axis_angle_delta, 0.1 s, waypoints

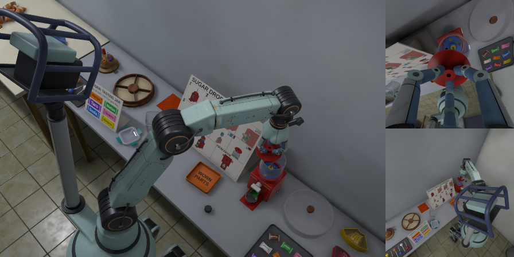R 470 -241 293, 1 0 -100, -82 -58 -1, 20, tips 0 -19 146, 15 8 146, -15 9 147. Base. Camera -220 -511 1324, 44 41 -80, 69 -72 1

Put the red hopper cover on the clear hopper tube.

position: 1.4 -1.9 -0.8; rotation: -0.10 -0.09 0.99 0.6; gripper: 0.6; thumb: 0.0 1.1 -0.5; index: -1.2 -0.7 -0.7; middle: 1.3 -0.8 -0.7
base: 0.0 -0.1 0.0
